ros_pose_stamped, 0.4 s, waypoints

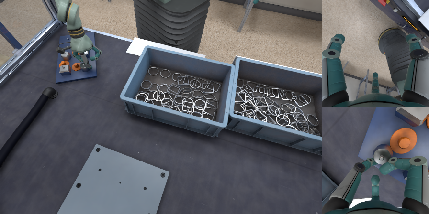R 99 -623 32, 22 -13 -97, -81 52 -26, 9, tips 0 0 147, 16 9 108, -16 9 108. L 481 108 257, 0 0 -100, 0 -100 0, 142, tips 0 82 147, 71 -41 147, -71 -41 147. Base. Camera 755 -761 666, -36 33 -87, 67 74 0
right_pose: {position: {x: 0.0993, y: -0.6230, z: 0.0320}, orientation: {x: -0.477, y: 0.869, z: -0.113, w: 0.066}}
right_gripper: {position: 0.0090}
right_thumb: {thumb_x: 0.0000, thumb_y: -0.0001, thumb_z: 0.1468}
right_index: {index_x: 0.0160, index_y: 0.0094, index_z: 0.1080}
right_middle: {middle_x: -0.0163, middle_y: 0.0095, middle_z: 0.1081}
left_pose: {position: {x: 0.4806, y: 0.1075, z: 0.2572}, orientation: {x: -1.000, y: -0.001, z: 0.001, w: 0.000}}
left_gripper: {position: 0.1421}
left_thumb: {thumb_x: 0.0000, thumb_y: 0.0820, thumb_z: 0.1466}
left_index: {index_x: 0.0711, index_y: -0.0411, index_z: 0.1465}
left_middle: {middle_x: -0.0711, middle_y: -0.0411, middle_z: 0.1465}
base: {forward: 0.0000, left: 0.0000, turn_left: 0.000}

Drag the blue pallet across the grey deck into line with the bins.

right_pose: {position: {x: 0.0840, y: -0.6425, z: 0.0327}, orientation: {x: -0.476, y: 0.869, z: -0.114, w: 0.064}}
right_gripper: {position: 0.0096}
right_thumb: {thumb_x: 0.0000, thumb_y: -0.0001, thumb_z: 0.1474}
right_index: {index_x: 0.0153, index_y: 0.0104, index_z: 0.1085}
right_middle: {middle_x: -0.0155, middle_y: 0.0100, middle_z: 0.1078}
left_pose: {position: {x: 0.4800, y: 0.1075, z: 0.2575}, orientation: {x: -1.000, y: -0.001, z: 0.001, w: 0.001}}
base: {forward: -0.0001, left: -0.0001, turn_left: -0.001}
